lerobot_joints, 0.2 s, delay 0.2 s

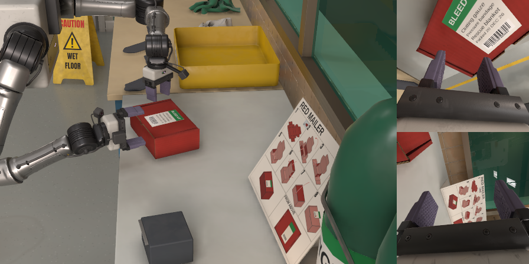R joints -28 21 24 139 71 -32 -125, 371 -330 963, 94 35 0, 0 0 100, 94. L joints 85 8 -92 99 85 -88 48, 434 -73 942, 0 0 -100, -70 -72 0, 54. Torso joints 307. Camera 413 -1868 1827, 8 86 -50, 100 -8 1
{"right_j1.pos": -27.9, "right_j2.pos": 20.9, "right_j3.pos": 24.4, "right_j4.pos": 139.3, "right_j5.pos": 71.4, "right_j6.pos": -31.8, "right_j7.pos": -124.6, "right_grip.pos": 100, "left_j1.pos": 84.8, "left_j2.pos": 7.8, "left_j3.pos": -92.1, "left_j4.pos": 99.5, "left_j5.pos": 84.6, "left_j6.pos": -88.1, "left_j7.pos": 47.7, "left_grip.pos": 57, "t1.pos": 306.6}

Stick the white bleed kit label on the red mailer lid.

{"right_j1.pos": -27.8, "right_j2.pos": 20.7, "right_j3.pos": 24.3, "right_j4.pos": 139.3, "right_j5.pos": 71.2, "right_j6.pos": -31.9, "right_j7.pos": -124.6, "right_grip.pos": 100, "left_j1.pos": 81.7, "left_j2.pos": 1.1, "left_j3.pos": -93.8, "left_j4.pos": 89.3, "left_j5.pos": 82.0, "left_j6.pos": -86.0, "left_j7.pos": 44.7, "left_grip.pos": 11, "t1.pos": 306.6}
